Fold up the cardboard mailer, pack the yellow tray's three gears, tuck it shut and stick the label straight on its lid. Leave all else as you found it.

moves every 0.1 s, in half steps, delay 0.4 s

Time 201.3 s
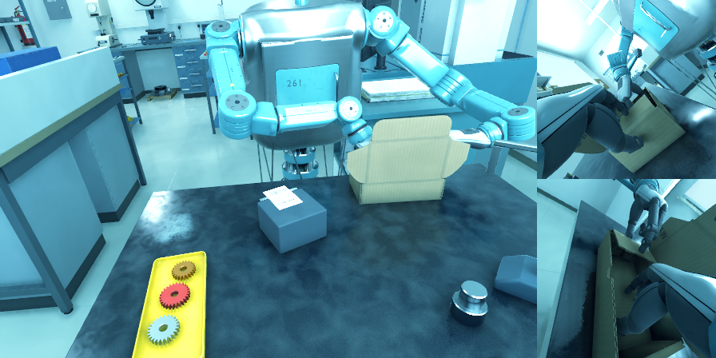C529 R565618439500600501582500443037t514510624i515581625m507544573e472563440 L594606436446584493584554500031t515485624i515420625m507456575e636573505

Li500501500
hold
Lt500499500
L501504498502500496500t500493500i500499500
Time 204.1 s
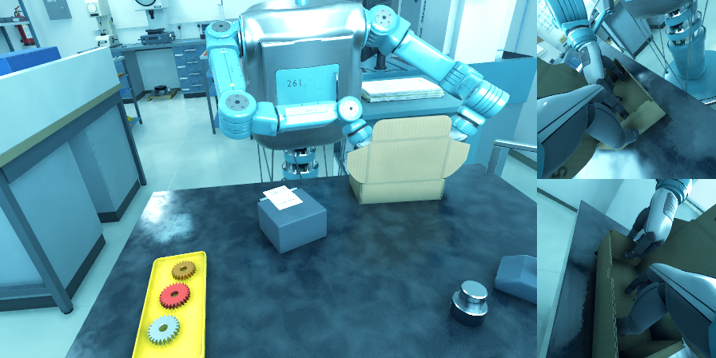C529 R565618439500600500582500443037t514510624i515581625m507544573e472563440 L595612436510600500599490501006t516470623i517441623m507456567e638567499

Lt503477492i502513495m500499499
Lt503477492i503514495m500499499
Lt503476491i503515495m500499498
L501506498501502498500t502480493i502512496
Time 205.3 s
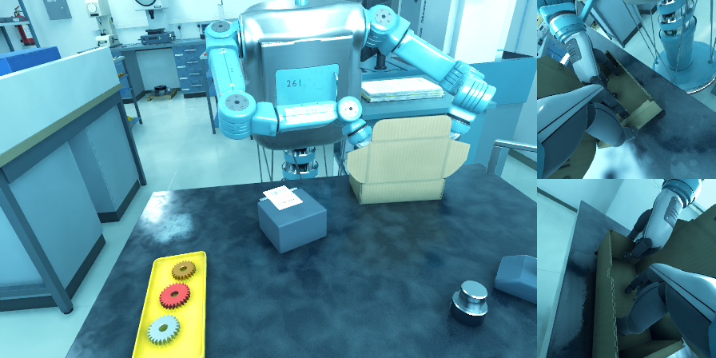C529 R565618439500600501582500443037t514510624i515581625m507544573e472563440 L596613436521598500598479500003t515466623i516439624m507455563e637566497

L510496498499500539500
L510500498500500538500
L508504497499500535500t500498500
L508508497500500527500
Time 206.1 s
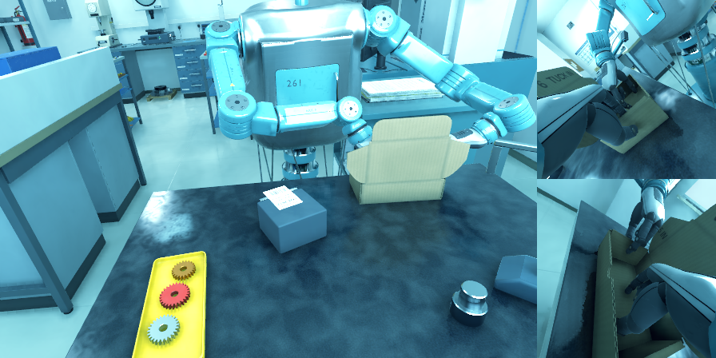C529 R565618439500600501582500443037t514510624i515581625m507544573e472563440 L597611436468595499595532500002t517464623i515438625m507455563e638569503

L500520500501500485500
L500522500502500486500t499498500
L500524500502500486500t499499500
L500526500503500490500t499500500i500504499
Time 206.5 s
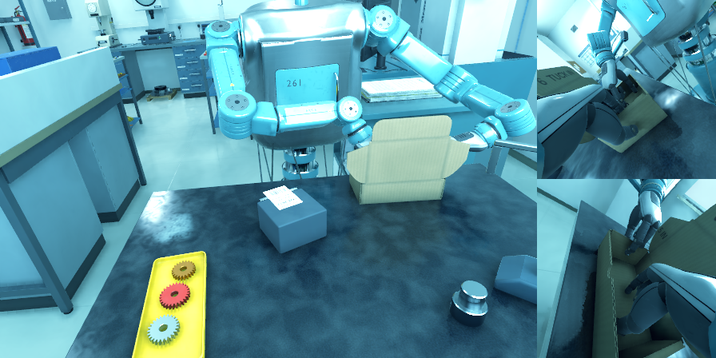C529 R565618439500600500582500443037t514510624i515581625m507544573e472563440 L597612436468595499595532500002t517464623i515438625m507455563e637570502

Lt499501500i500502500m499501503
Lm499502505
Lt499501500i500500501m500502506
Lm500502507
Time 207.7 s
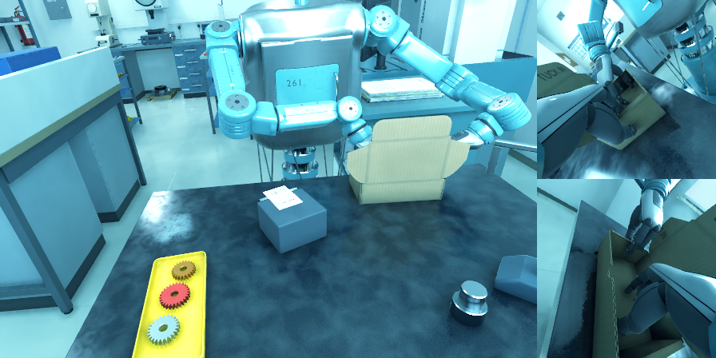C529 R565618439500600500582500443036t514511624i515582625m507544573e472563440 L597613436478598498598522501000t515462623i517442625m507456564e638569503

L497510501505500494500
L498510499503500495500
L500508500503502495500
hold
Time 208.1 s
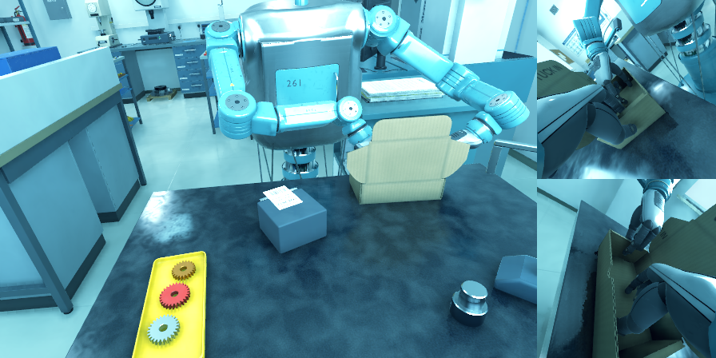C529 R565618439500600500582500443036t514511624i515581625m507544573e472563440 L597613436482598498598518501000t516461623i518443624m507455562e638569503

hold
L500512500502500501500
L500516500501500503500
L502520501503500504500
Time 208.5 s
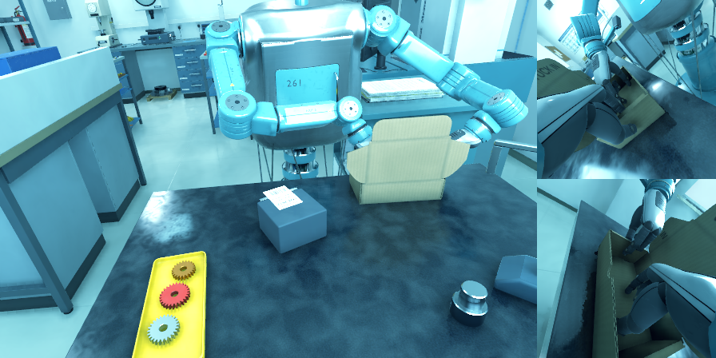C529 R565618439500600500582500443037t514510624i515581625m507544573e472563440 L597613436485599499599515501000t516461623i518443624m507455562e638568502

L502522501503500504500
L499526502e498502499
L499528502
hold
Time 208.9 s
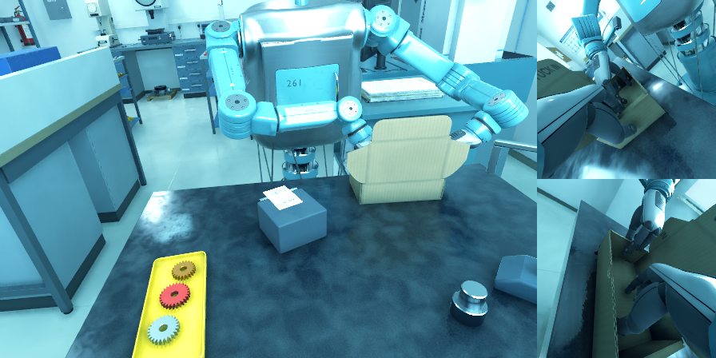C529 R565618439500600500582500443037t514511624i515581625m507544573e472563440 L597613436484599498599516501000t516461623i518443624m507455562e638569502

L499528502
hold
hold
hold
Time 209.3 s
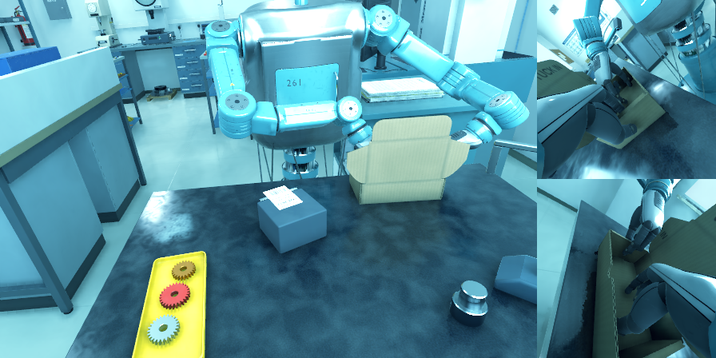C529 R564618439500600500582500443036t514511624i515582625m507544573e472563441 L597613436482598498598518501000t516461623i518443624m507454562e638568502

L499530502t502481492i502520491m500501500
L499532502t501491497i500509497m500500501
L499534502t500501500i501500500
L500534500504500497500i501499500m500500501
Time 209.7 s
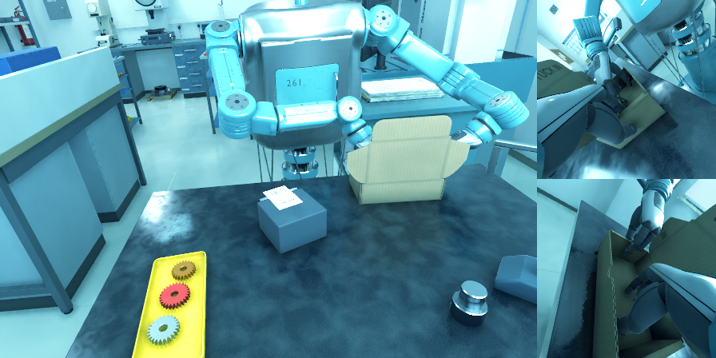C529 R564618439500600500582500443036t514511624i515582625m507544573e472563441 L597613436482598498598518501000t516461623i518443624m507454562e638568502

L500536500504500495500t500501500i501498500
L502534501t500501500i501498500
Li501498500
Li501500500
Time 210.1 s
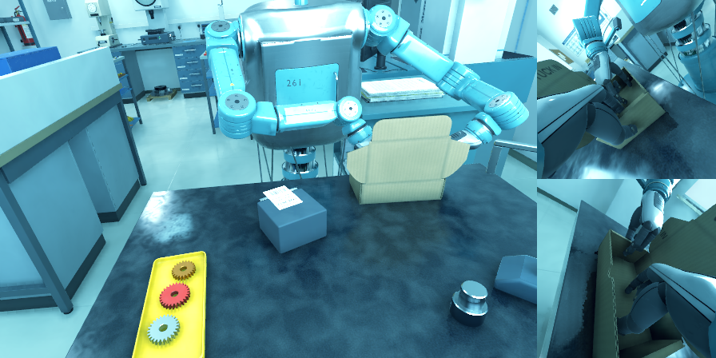C529 R564618440500600500582500443036t514511624i515582625m507544573e472563441 L597613436482598498598518501000t516464623i517443624m507453561e638568502

Lt500499499
Lm500501503
L504532502t500502499i499497500m500501504
L504526502t500507501i498493501m500502510
L504518502506500496500t500509501m499501511
L502506501505500494500t500507502i498494501m499501514
L497496501504500491500m499502514
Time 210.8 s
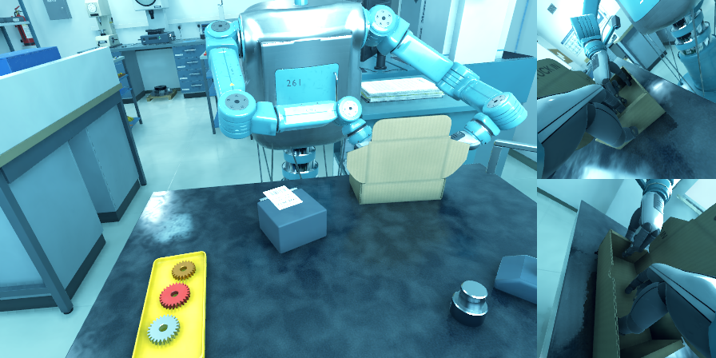C529 R564618440500600500582500443036t514511624i515582625m507544573e472563441 L597614436483599498599517500003t516466623i519441624m507454560e638568502

L495480502504500487500m500499515
L496464500503500484500t500499500i499499500m500498512
L496452498502500483500t500499500m500499504
L498450499502500483500m500501497
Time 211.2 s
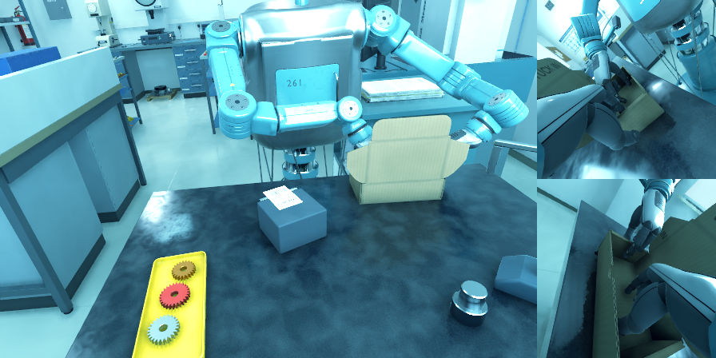C529 R565618439500600500582500443037t514510624i514581625m507544573e472563440 L598613436486599499599514501014t515474624i516434625m506456569e639568502

L498468499501500489500
Lm500501496
hold
Lm500500498
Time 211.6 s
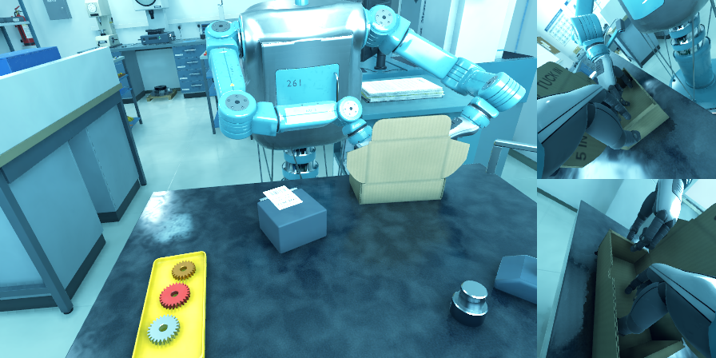C529 R565618439500600500582500443037t514510624i515581625m507544573e472563440 L597604436497600500600503501015t515474624i516432625m506456582e640564501

Lm500500498
hold
Lm500500498
hold
L499504497
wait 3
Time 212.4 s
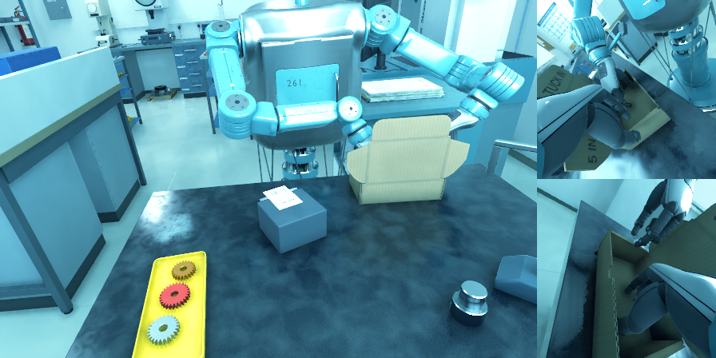C529 R565618439500600500582500443037t514510624i515581625m507544573e472563440 L597601436500600500600500501014t515474625i515432625m506457575e641563500

Lt500501500i500498500m500500501
Lt499509502i500489502m499499511
Lt499522502i501476502m499490532
Lt500532499i503469499m498462546
Lt501528497i504477497m499440538
Lt501519496i504485497m499447519
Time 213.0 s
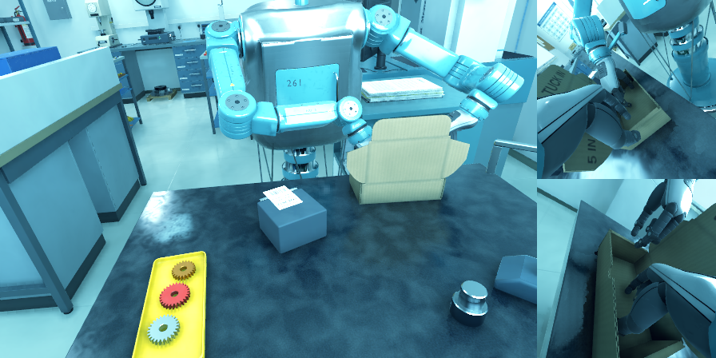C529 R565618439500600500582500443037t514510624i515581625m507544573e472563440 L597602436500600500600500501015t515474625i516431625m506457575e641563500

hold
Lt500504499i502496499m500489499
hold
hold
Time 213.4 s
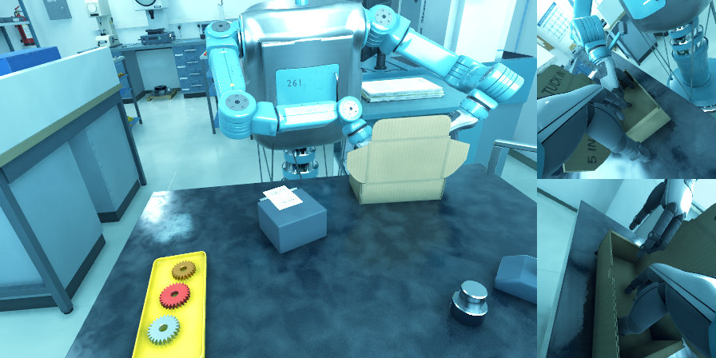C529 R565618439500600500582500443037t514510624i515581625m507544573e472563440 L597602436500600500600500501084t515506625i519400625m504413625e641563500

L503500499502498501500t500498501i501500500m500502500
L511502501505488507500t500488501i500505500m500508500
L521502503512476512500t500484501i500510500m500513500
L526502506514470513500t500486501m500513501
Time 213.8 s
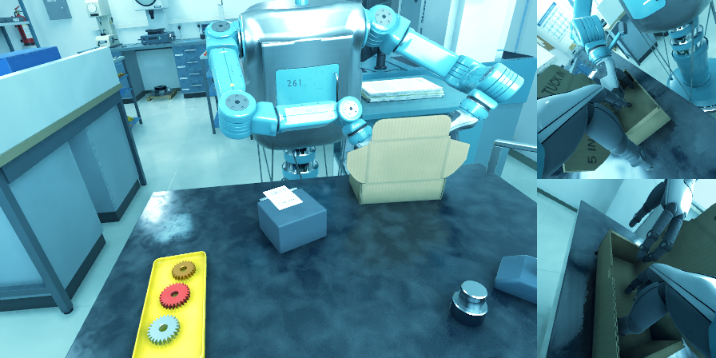C529 R565618439500600500582500443037t514510624i515581625m507544573e472563440 L597602436500600500600500501096t515512623i521397625m504394625e641563500

L524502505514470513500t500489500m500513501
L522502504515470516500t500488500i500506499m500512500
L522502506515468516500t500488500i500511500m500512500
L519502507515468514500t500489500i500512500m500512500
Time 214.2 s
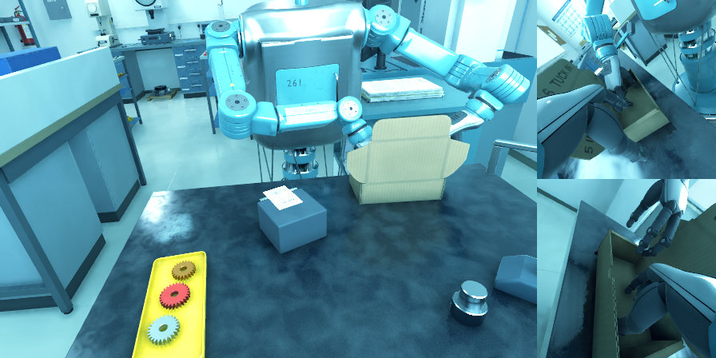C529 R565618439500600501582500443037t514510624i515581625m507544573e472563440 L599602437494600505599505513079t515499624i521406627m504404625e642563502

L517502506515470514500t500490500i500511500m500511500
L515500505514470513500t500498500i500511500m500505500
L515500505514470513500t500498500i500505500m500504500
L512500503515470516500t500501500m500501500
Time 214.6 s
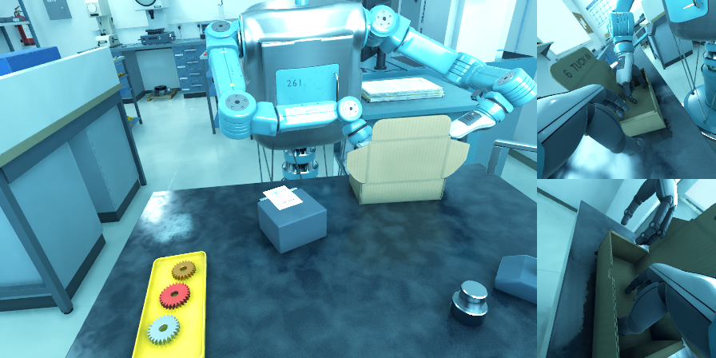C529 R565618439500600501582500443037t514510624i515581625m507544573e472563440 L603602439481597513592513536054t515486625i521415626m504419625e644562507

L513498502515470516500t500494499i500503499m500504499
L513498502514470513500t500499500i500502500m500501500e512484526
L513498500514470513500t500495499i500504499m500502499
L512500497515470516500t501489498i500508499m500503499
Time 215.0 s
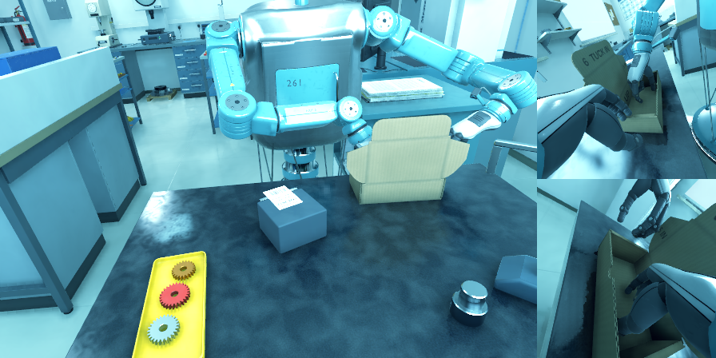C529 R565618439500600501582500443037t514510624i515581625m507544573e472563440 L606601441468593517580517557039t515481625i521426626m504427625e646560513

L512498493515468516500t500500501i500500501m500499500
L514496489514468513500t500503501i500498501
L516496485514470513500
L518496482515470516500
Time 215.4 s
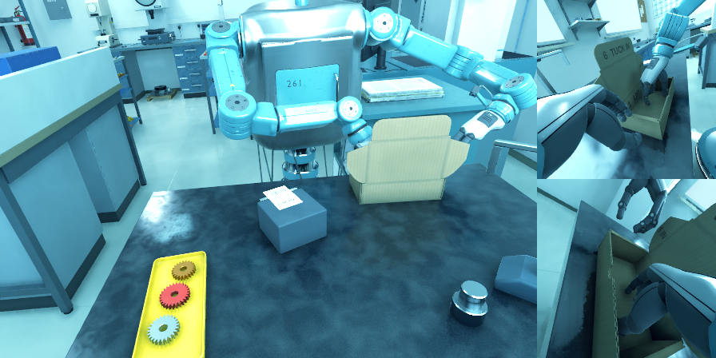C529 R565618439500600501582500443037t514510624i515581625m507544573e472563440 L608600441456588518565518573034t515478624i521428625m504429625e648558518

L519496478515470516500
L522496473514470513500
L524494465514470513500
L527494458515468514500
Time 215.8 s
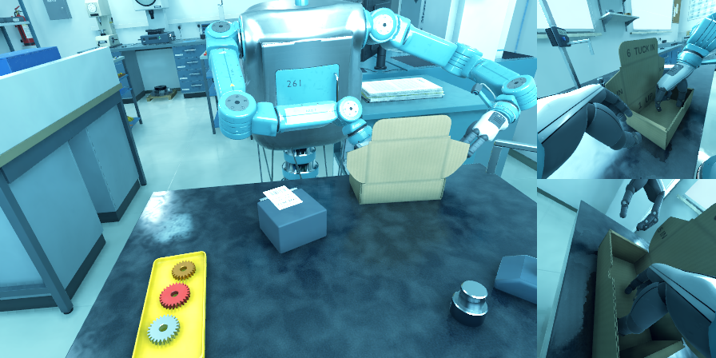C529 R565618439500600501582500443037t514510624i515581625m507544573e472563440 L610599439441579515542515590034t515478625i521429626m504428625e649556522

L531494450514470513500
L527494440512472512500
L521496430510476511500
L504498418505486507500
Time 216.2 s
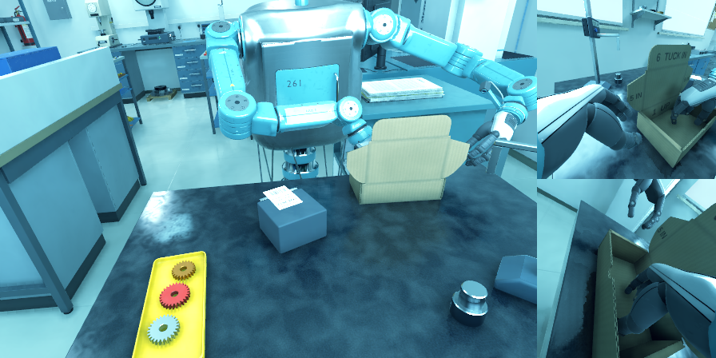C529 R565618439500600500582500443037t514510624i515581625m507544573e472563440 L614597433432572509522509597035t515478625i521429626m504428625e649556522

L482502413
L446502441e481510451
L422502478
L434500517
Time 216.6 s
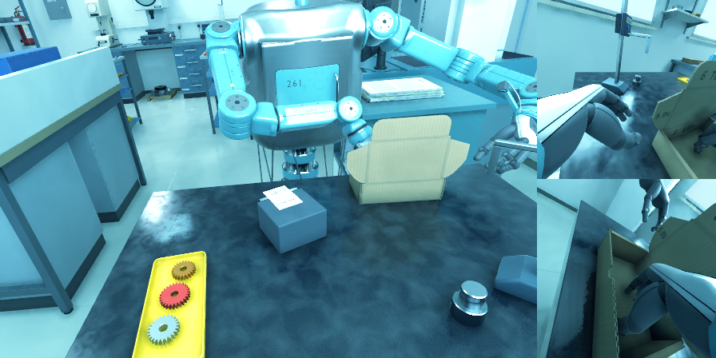C529 R565618439500600500582500443037t514510624i515581625m507544573e472563440 L619595419423564500500500600035t515478625i521429626m504428625e646560515

L458502540
L482500547
L490500544
L488500539
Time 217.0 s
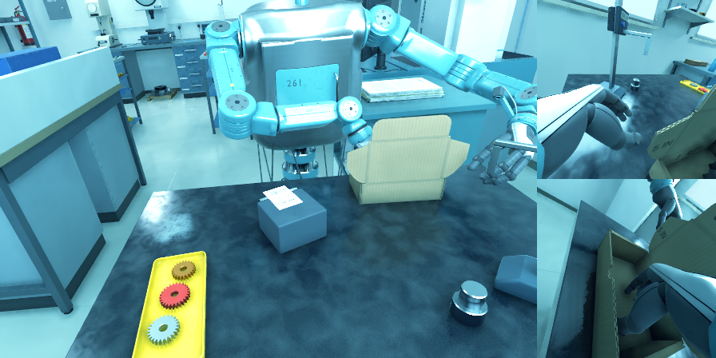C529 R565618439500600500582500443037t514510624i515581625m507544573e472563440 L607595409423564500500500600035t515478625i521429626m504428625e642563504

L483502536
L475502528t501505500
L470502517t502507501
L465502508t503509501
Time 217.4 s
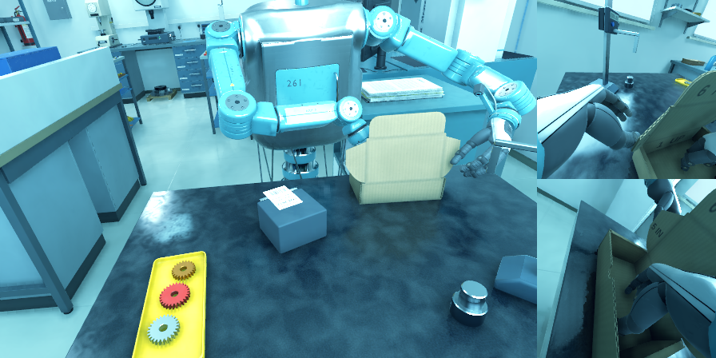C529 R565618439500600501582500443037t514510624i515581625m507544573e472563440 L603595418423564499499500600033t515476624i521429626m504428625e646560513

L468502502t504509501
L480502499
hold
Lt503501500
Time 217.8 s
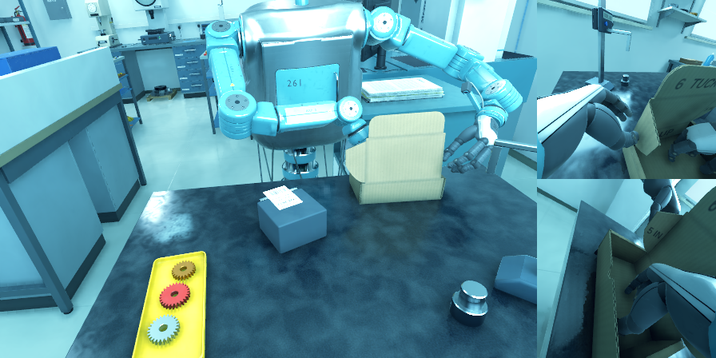C529 R565618439500600501582500443037t514510624i515581625m507544573e472563440 L598595424424564499499501600031t513475624i521429626m504428625e648558518

hold
L499500497t501498500i500504499m500502500
L490500497t500491500i500509499m500508500
L482502496t500488500i500512500m500511500
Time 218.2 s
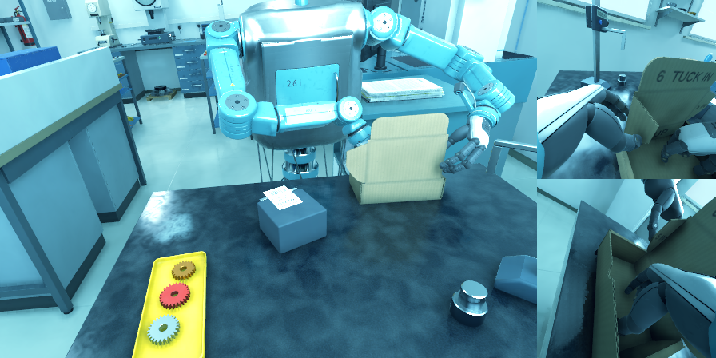C529 R565618439500600501582500443037t514510624i515581625m507544573e472563440 L595595424423564500500500600038t515482624i521429626m504428625e648558518

L478502494t500488500i500510500m500512500
L481504493t501499500i500499500m500499500
L486504493t501498498i500499498m500496499
L490502493t501495498i500502498m500499499
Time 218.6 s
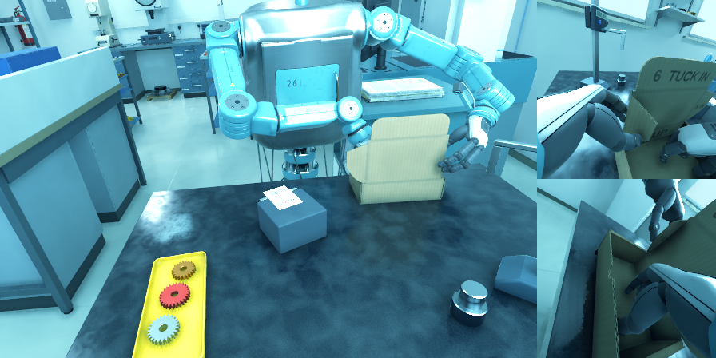C529 R565618439500600500582500443037t514510624i515581625m507544573e472563440 L593595424423564500500500600030t515478624i521434625m504432625e647558518

L494500495t501490498i500507499m500505499
L495502496
L497502496m500504500
Lt501494499i500505499m500502500
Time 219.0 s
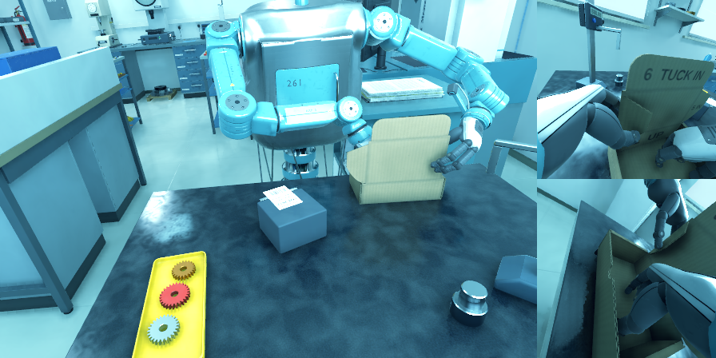C529 R565618439500600500582500443037t514510624i515581625m507544573e472563440 L590595423423564500500500600022t515474624i521438625m504436625e647559516

Lt501493499i499505499m500502500
Lt501492498i499506498m500502499
Lt501492498i499506498m500503499
Lt501493498i500506498
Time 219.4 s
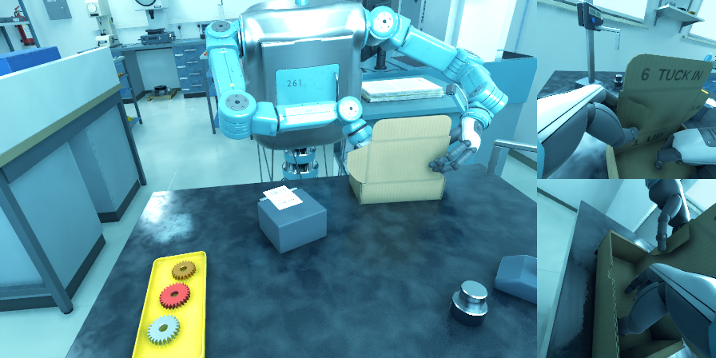C529 R565618439500600501582500443037t514510624i515581625m507544573e472563440 L589595422423564499500500600011t515467623i521442625m504441624e646560516

Li500506498m500502500
Lt500494498i500506498m500502500
Lt500495499i500504499m500501500
L505502503t500499500i500501500
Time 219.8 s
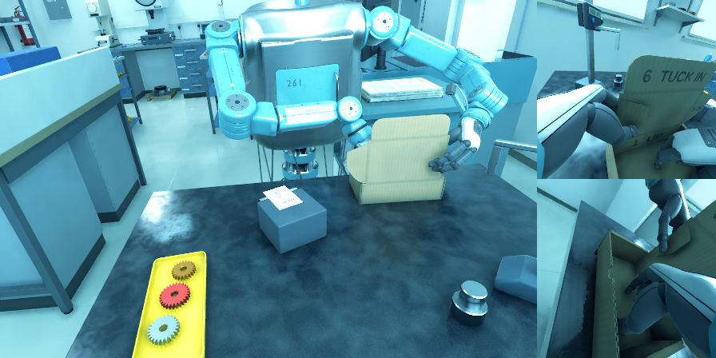C529 R565618439500600501582500443037t514510624i515581625m507544573e472563440 L589595422423564499500500600004t515464623i520445624m504443624e646560516

L511502505t500501500i500499500m500499500
L517502506t500502500i500498500m500498500
L523502507i500498499m500498499
L526500506t500501499i500499499m500498499
L528502507t500506500i500493500m500493500
